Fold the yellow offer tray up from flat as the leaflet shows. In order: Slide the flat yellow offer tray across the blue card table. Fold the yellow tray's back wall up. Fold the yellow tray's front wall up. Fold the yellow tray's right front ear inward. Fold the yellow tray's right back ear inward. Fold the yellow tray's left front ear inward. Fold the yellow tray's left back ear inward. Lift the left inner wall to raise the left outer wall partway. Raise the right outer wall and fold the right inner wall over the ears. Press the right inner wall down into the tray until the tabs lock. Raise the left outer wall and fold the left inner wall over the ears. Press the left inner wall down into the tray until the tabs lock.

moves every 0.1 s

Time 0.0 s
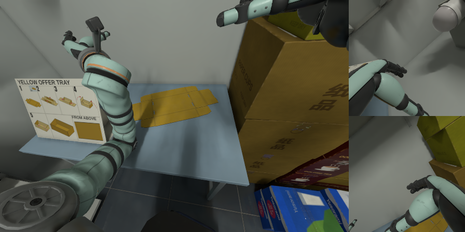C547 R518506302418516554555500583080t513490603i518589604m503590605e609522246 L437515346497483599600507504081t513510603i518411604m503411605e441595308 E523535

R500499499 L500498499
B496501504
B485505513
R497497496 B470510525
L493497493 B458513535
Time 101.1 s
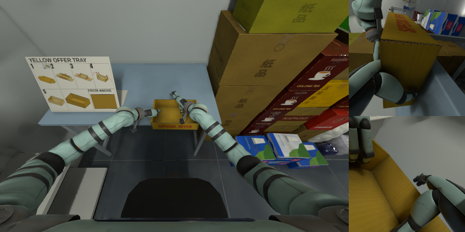C555 R501635366473587542453450573080t513469589i518610590m503611591e568614273 L470638352505578562402517486008t514471604i518454604m504448604e395599271 E500549

Rt502499499 L500504500t500498500i500501500
Rt502499498 L500499500t500501500i500499500m500499500
L500494500t500502500i500499500m500498500
L500489499503500498500t500502500i500498500m500497500
Rt502499499 L500483496497496494500t500502500i500497500m500497500
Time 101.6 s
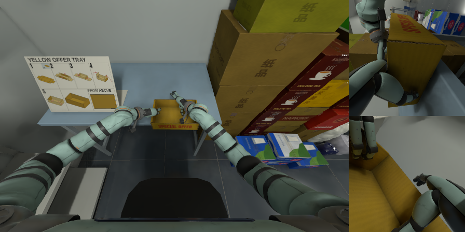C555 R501635365473587542454450573080t513469588i518610590m503611591e568614272 L470634351506578563403519485013t514474605i518451604m504446604e395599269 E500549

Rt504499499 L500479493491493491500t500507500i500491501m500493501
L500478493488492490500t499513500i500485501m500487501
R501505499 L499479494487492490500t499517500i500481501m500484501
R501502499 L499478495487493490500t499519500i500480501m500483501
R501499502t505498499 L500477496487493490500t499519500i500480500m500481500
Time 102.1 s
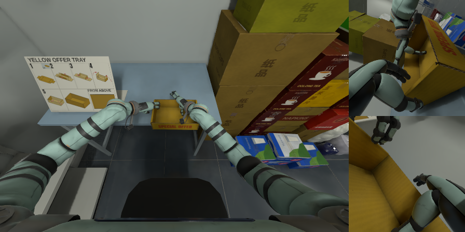C555 R501634365473586543454450573080t514469588i518610590m503611591e568614271 L469623347514588545411531466053t513493605i518428606m504427606e392597269 E500549

R501499511 L500477496487492490500t500518499i500484500m500480499e499496503
R500500518 L497479496489491490500t500514498i500489499
R500500521t499499500 L490483495495489491500i500493499m500493499
R500501522502500501500t497499500 L483487494500486492500t500504499i500495499m500499500
R501501523t495499500 L480489493501485492500
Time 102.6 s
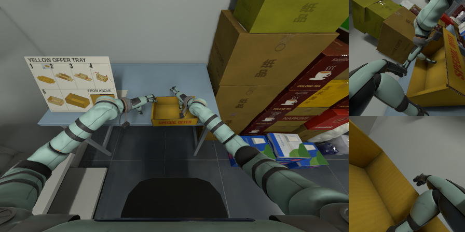C555 R501634376472586543454448572080t519468588i518610590m503611591e566609279 L464614344521590538428541444081t513510603i518412604m504410605e389597265 E500549

R501501523 L480489494501486492500
R501501523t495499500 L481489495501486493500
R502495520t491500500 L482489495501485493500
R502477510t491500500 L481489494501485493500
R502459499502501501500t498500499 L481488493502485493500
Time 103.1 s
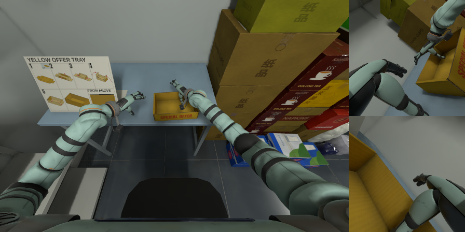C555 R501630384472585544455448572080t511468589i518610590m503611591e565601287 L454608341523587545450550429081t513510603i518411604m504411605e389603251 E500549

R503451489502503501500t500500499 L481488492502485493500
R508454482502505501500 L484489493501487493500
R518464477502506501500 L491494496501493497500
R528475475502506501500t501500500
R535486474502505500500
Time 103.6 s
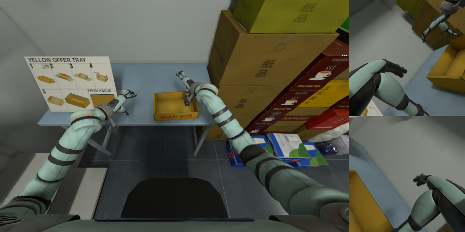C555 R510608374475583550463444574080t512469589i518610590m503611591e570607280 L447604340522584550467555423081t513510603i518411604m504411605e392608243 E500549

R539494472501504500500
R541496471501504501500
R541496471501505501500
R540496471501505500500
R540497472501505500500
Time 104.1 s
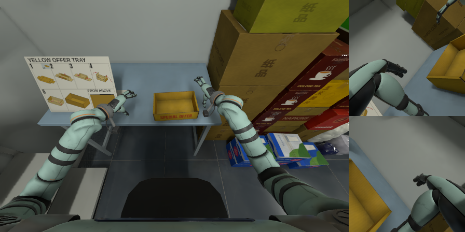C555 R532606359479582554470442576080t513469589i518610590m503611591e585613264 L447604340521584550467555423081t513510603i518411604m504411605e392608243 E500549

R540497472501505501500
R536497475501504501500
R520498486
hold
hold
